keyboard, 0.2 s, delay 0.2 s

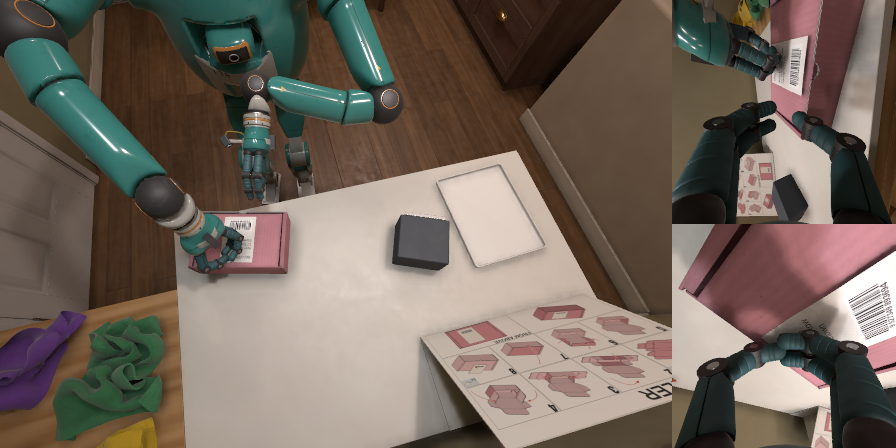R -247 680 175, 21 96 -20, 59 4 81, 0, tips 0 -7 128, 12 2 127, -12 3 130. L -184 629 318, -3 47 -88, 1 88 47, 17, tips 0 18 145, 12 -16 146, -12 -16 147. Base. Camera 751, 0 93 36, 100 0 0

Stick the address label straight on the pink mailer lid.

R> d3 r10 w15 q1 L> d41 r10 s2 i4 z43 thumb 0 2 0 index 0 -2 0 middle 0 -2 0
